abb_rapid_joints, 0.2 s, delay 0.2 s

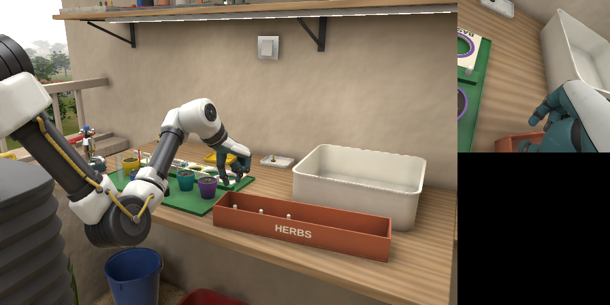R joints 15 23 109 4 -91 33, 483 -382 98, 1 1 -100, 86 -51 0, 10, tips 15 29 124, 15 65 126, 7 43 74, -9 40 65, -22 39 59. Torso joints 402. Base. Camera -349 -776 479, 85 41 -31, 43 -90 -1
MoveAbsJ [14.9,22.9,109.4,4.1,-91.1,32.7], vmax, fine, tool0;
g_MoveTo 10.3;
Set_thumb [14.8,28.8,124.3];
Set_index [15.2,65.0,125.5];
Set_middle [6.6,43.1,73.8];
Set_ring [-9.5,40.4,65.5];
Set_little [-21.6,39.4,59.1];
Set_torso [401.9];
Set_base [0.0,0.0,0.0];

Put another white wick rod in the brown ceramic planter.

MoveAbsJ [28.2,7.8,95.4,-3.5,-87.5,16.6], vmax, fine, tool0;
g_MoveTo 11.0;
Set_thumb [14.8,28.1,124.3];
Set_index [15.0,64.6,125.5];
Set_middle [6.6,43.1,73.9];
Set_ring [-9.6,40.6,64.8];
Set_little [-21.5,39.4,59.2];
Set_base [0.0,0.1,0.0];
